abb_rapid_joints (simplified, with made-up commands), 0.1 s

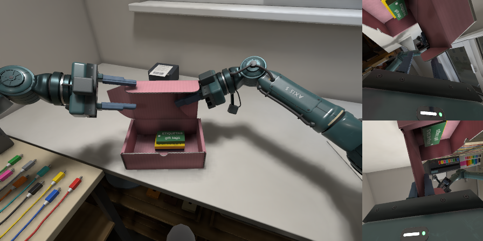R joints 69 30 -61 81 -60 60 -57, 535 4 142, -2 91 -42, -100 -2 -1, 10. L joints 65 65 -61 111 134 -39 83, 473 120 200, 26 -93 -26, 74 2 68, 47. Torso joints 244. Base. Head 0 40. Camera 114 0 421, 77 0 -64, 0 -100 0
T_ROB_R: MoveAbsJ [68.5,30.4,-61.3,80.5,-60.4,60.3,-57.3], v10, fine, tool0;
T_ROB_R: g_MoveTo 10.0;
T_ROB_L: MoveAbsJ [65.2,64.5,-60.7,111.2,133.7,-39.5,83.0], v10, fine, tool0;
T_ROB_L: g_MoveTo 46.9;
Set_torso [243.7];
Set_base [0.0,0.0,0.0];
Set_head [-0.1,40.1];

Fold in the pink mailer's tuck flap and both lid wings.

T_ROB_R: MoveAbsJ [68.6,30.6,-61.2,80.3,-60.2,60.2,-56.5], v30, fine, tool0;
T_ROB_R: g_MoveTo 0.4;
T_ROB_L: MoveAbsJ [65.9,65.8,-62.5,109.2,135.2,-44.7,89.8], v150, fine, tool0;
T_ROB_L: g_MoveTo 46.0;
